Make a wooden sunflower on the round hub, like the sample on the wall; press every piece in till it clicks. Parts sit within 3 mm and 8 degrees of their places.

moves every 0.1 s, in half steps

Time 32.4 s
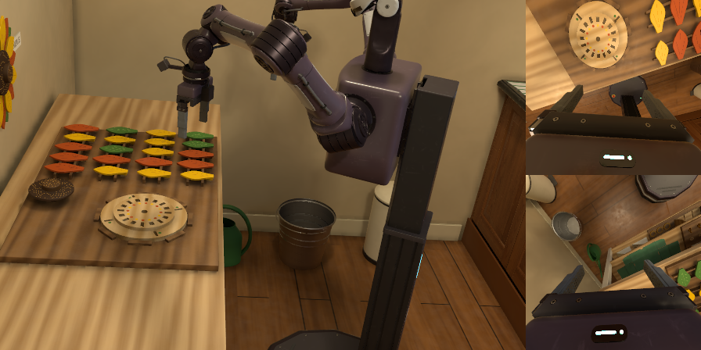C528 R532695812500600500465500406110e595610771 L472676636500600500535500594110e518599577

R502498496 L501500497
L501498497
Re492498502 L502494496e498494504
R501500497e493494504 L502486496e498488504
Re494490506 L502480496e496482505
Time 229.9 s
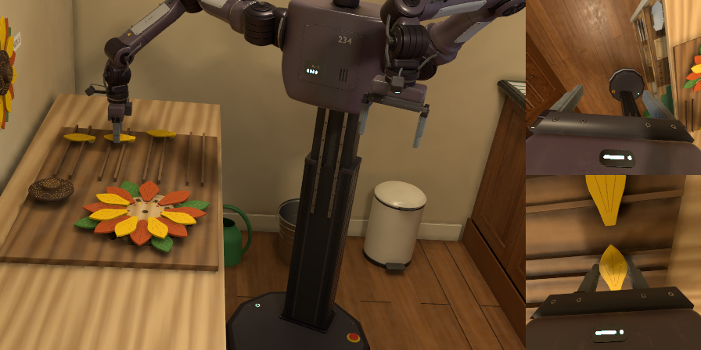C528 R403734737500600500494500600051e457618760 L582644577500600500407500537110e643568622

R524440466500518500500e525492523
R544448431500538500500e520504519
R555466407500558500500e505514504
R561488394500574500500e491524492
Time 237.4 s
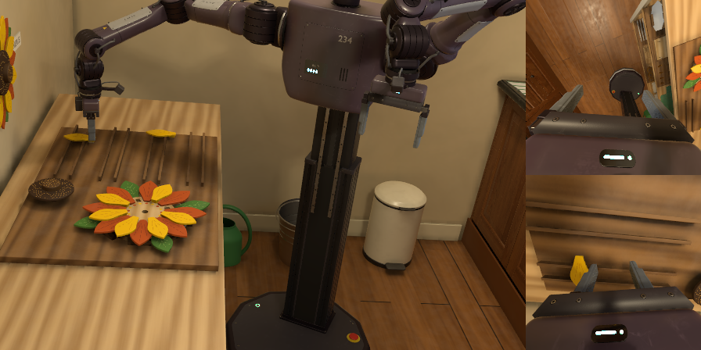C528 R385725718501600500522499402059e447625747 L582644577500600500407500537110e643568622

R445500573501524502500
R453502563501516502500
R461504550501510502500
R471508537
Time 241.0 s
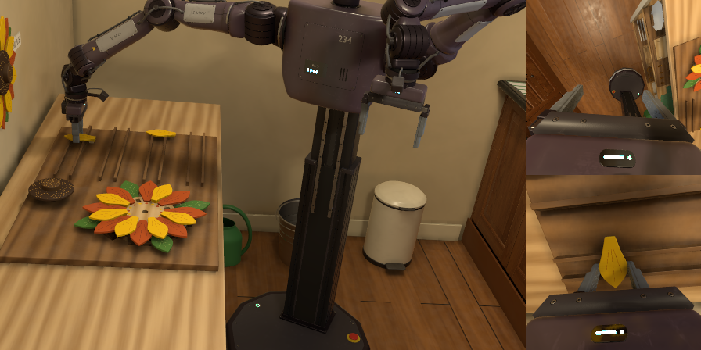C528 R372738735500600500507500400051e439627730 L582644577500600500407500537110e643568622

hold
R503470498
R509444492499496503500
R536440470500482500500
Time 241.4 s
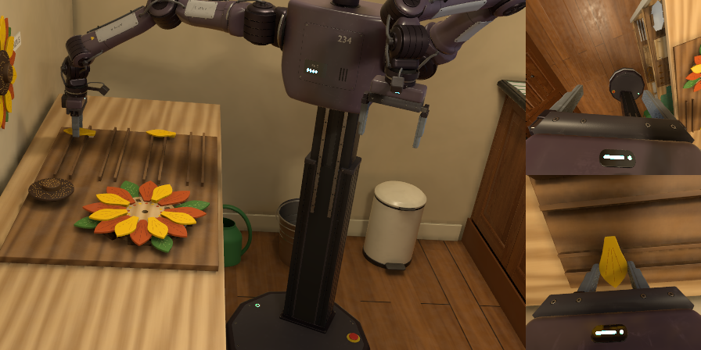C528 R373731733499600500509500400051e441625734 L582644576500600500407500537110e643568622

R564446447501462497500e533484571
R576464431499438498500e532482560
R579484425500418500500
R578496419500410500500
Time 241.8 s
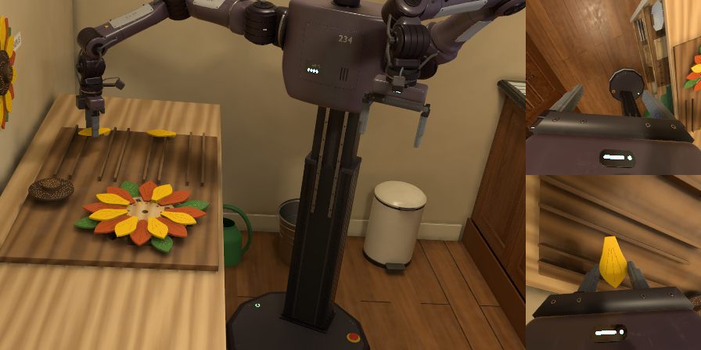C528 R389725718500600500557500418051e448622749 L583644577500600500407500537110e643568622

R578498423500412500500
R578498426500412500500
R578496426499410498500
R578496426499412498500e494502494
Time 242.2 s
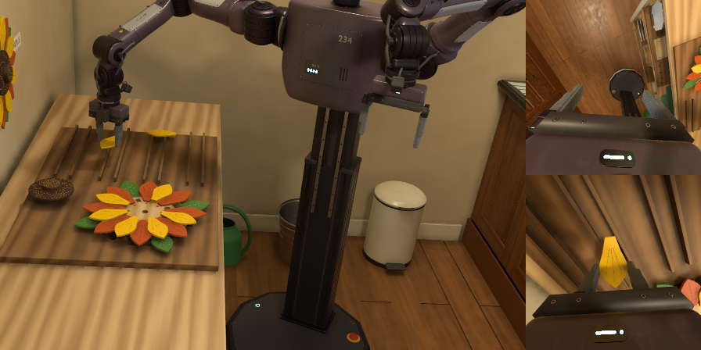C528 R406725701500600500596500473051e449620751 L582644577500600500407500537110e643567622

R578498426500412500500
R577498424500410500500
R577498424500410500500
R577496424500412500500
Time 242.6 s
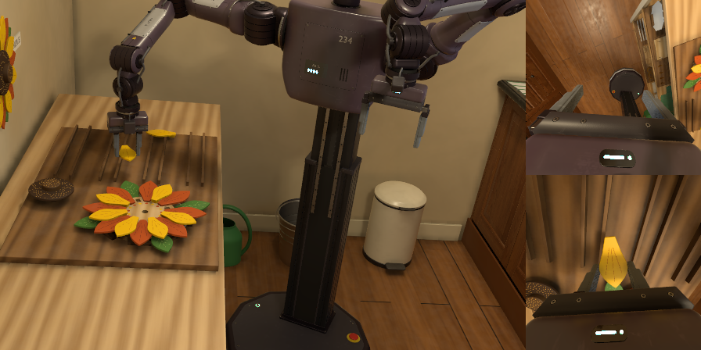C528 R423724685500600500592500540051e447620747 L582644577500600500407500537110e643568622

R578496426500412500500
R578496426500412500500
R578498426499412498500
R577498424499412498500
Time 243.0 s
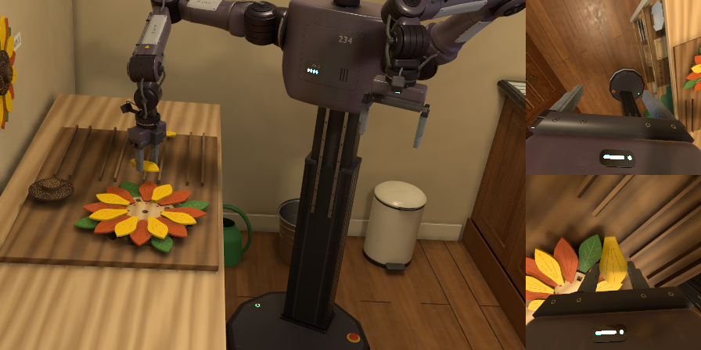C528 R440724668500600500546500589051e441622737 L582644577500600500407500537110e643568622

R576498427500412500500
R578498426500412500500e475516415
R578496426498414501500e481510410
R572496429498424501500e487510408
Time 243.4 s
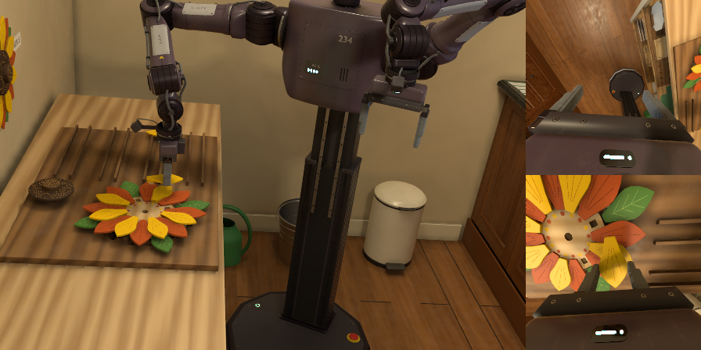C528 R456724652500600500481500598051e437626719 L582644576500600500407500537110e643567622

R567502436500440500500e492512410
R555512448500462500500e499512418
R540520461500480500500
R523528480
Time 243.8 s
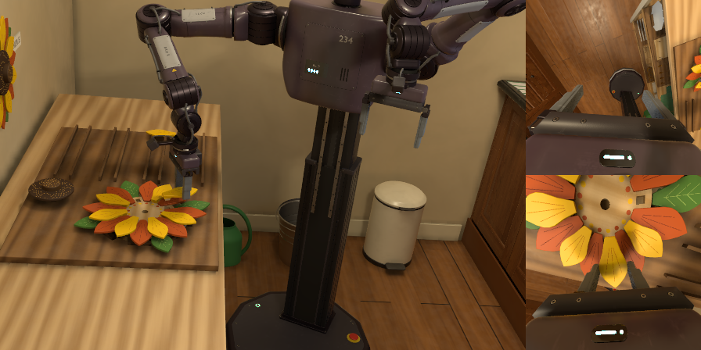C528 R467728641500600501456500590051e436628702 L583644576500600500407500537110e643567622

R509528495
R501516502498500501500
R501504502
hold
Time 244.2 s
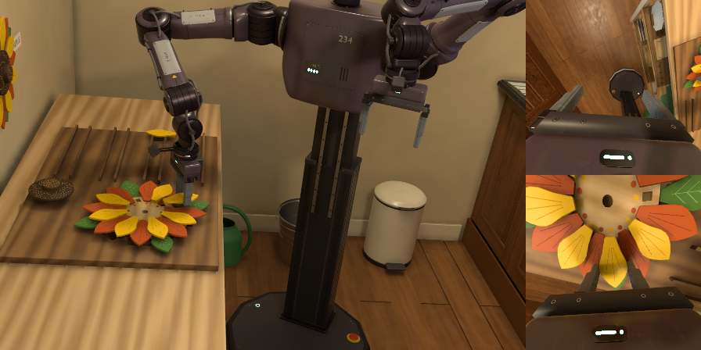C528 R467731641500600500456500590051e437630700 L582644577500600500407500537110e643567622

hold
hold
hold
hold
R499500503
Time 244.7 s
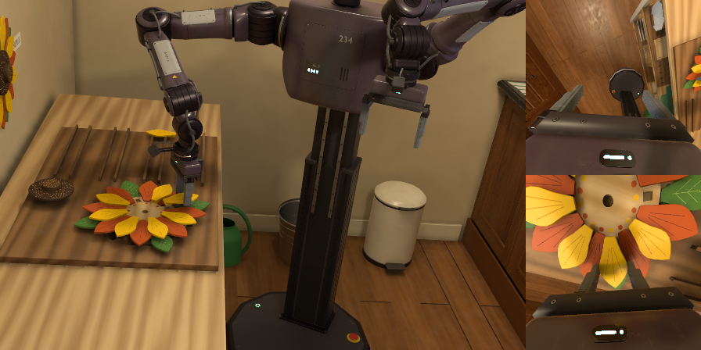C528 R467731641500600500456500590051e437630700 L583644576500600500407500537110e643567622

hold
hold
hold
R502502503
R502506503
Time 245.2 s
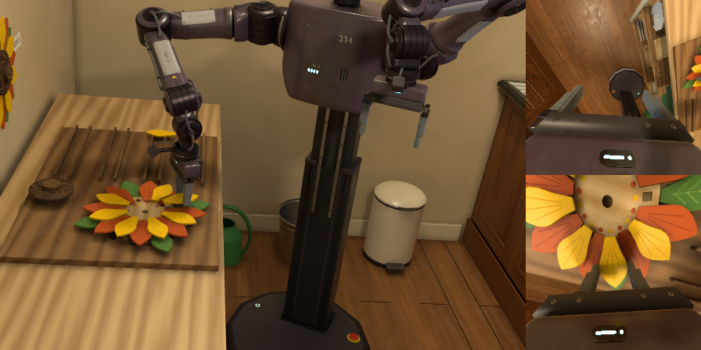C528 R467731641500600500456500590051e437630700 L583644577500600500407500537110e643567622

R501510502
R503510501
R503510501
R501508502
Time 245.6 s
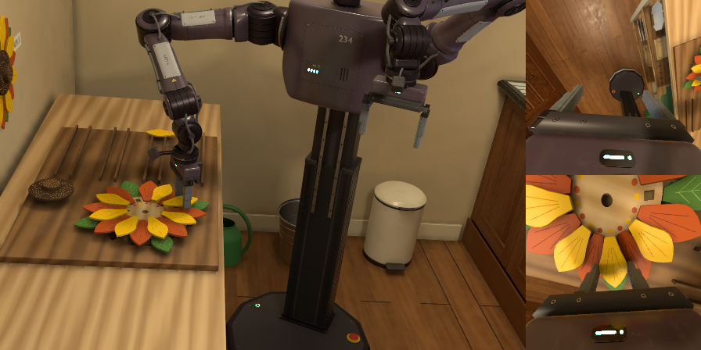C528 R467734641499600500456500590051e437631700 L583644577500600500407500537110e643567622

R501506502
hold
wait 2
R503500501
hold
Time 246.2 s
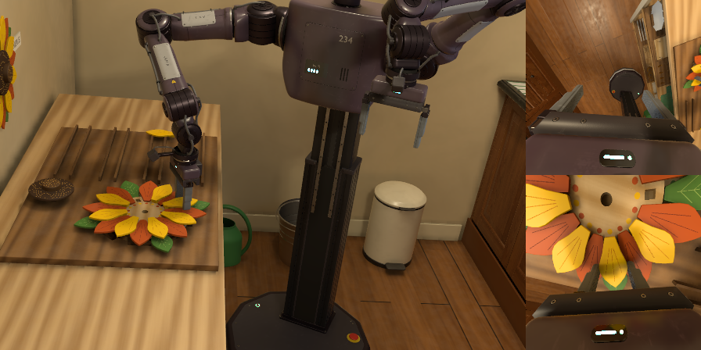C528 R467735641500600500456500590051e437631699 L583644577500600500407500537110e643567622

hold
hold
R503490501503498494500
R504482502506498490500
R504484502505500493500
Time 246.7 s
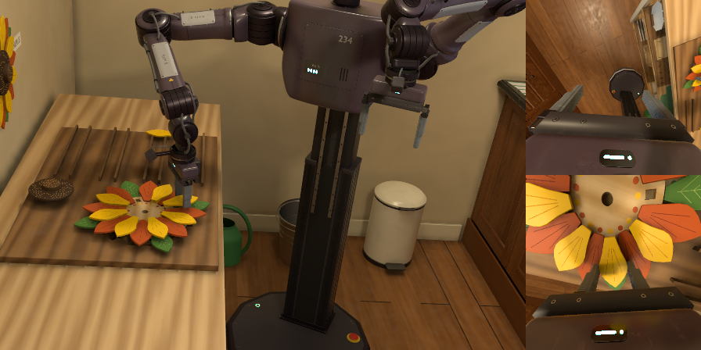C528 R467732641505600503456499590051e437631699 L582644576500600500407500537110e643567622

hold
hold
hold
hold
R503500501
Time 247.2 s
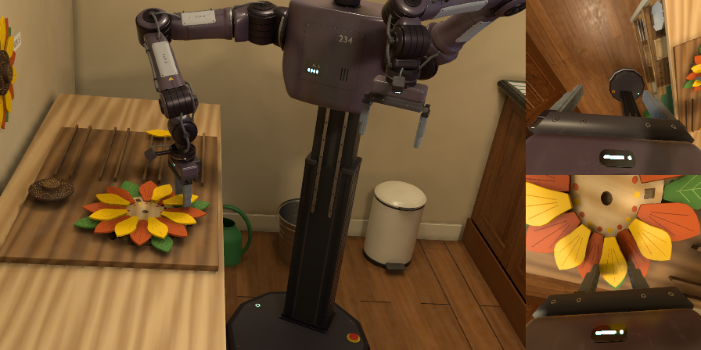C528 R467732641505600504456499590051e437631699 L583644577500600500407500537110e643567622

R503502501
R501506502498500501500
R502508503
R502510503
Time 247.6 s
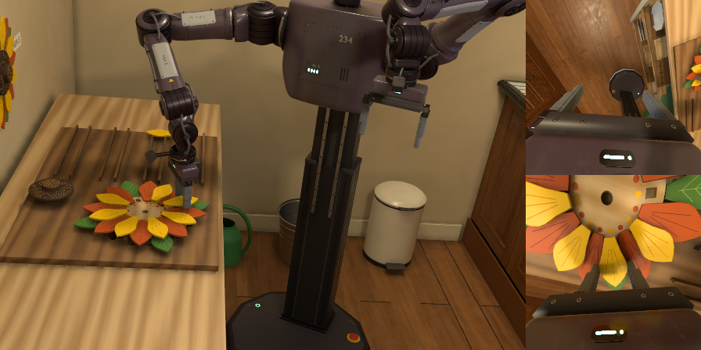C528 R467734641504600503456500590051e437631699 L583644577500600500407500537110e643567622

R501510502
hold
hold
R503490501504500491500
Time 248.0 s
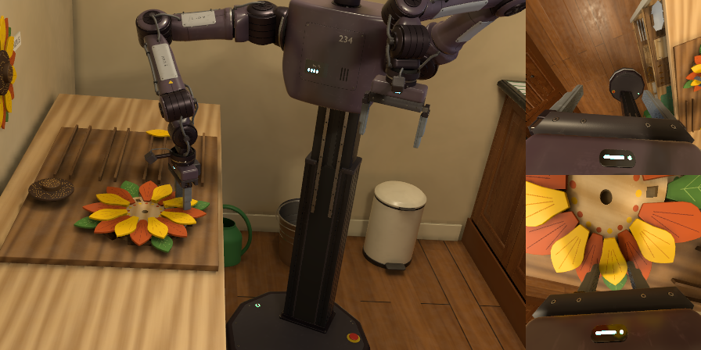C528 R467734641506600504456499590051e437631699 L583644577500600500407500537110e643567622

R504480502507500484500
R504482502506500490500
R501494502502502496500
hold
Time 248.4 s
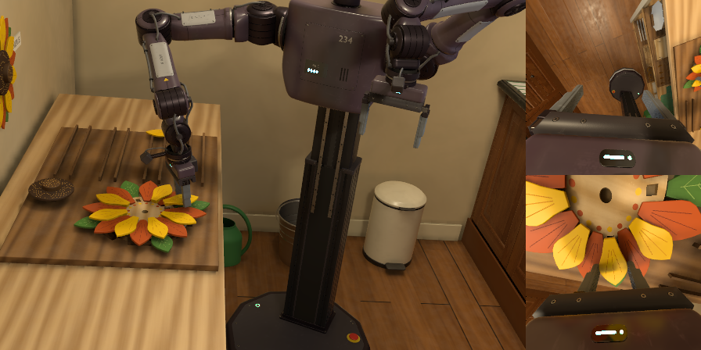C528 R467732641512599507457499590051e437631699 L583644577500600500407500537110e643567622

R503498501500500500500
R503498501
hold
hold
R502498503502500496500
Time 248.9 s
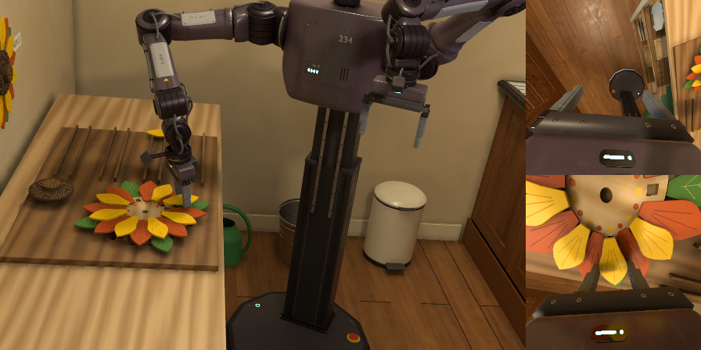C528 R468732641512599507456499590051e437631699 L583644576500600500407500537110e643567622

R504500502504500495500
R503504501
R501508502
R501510502
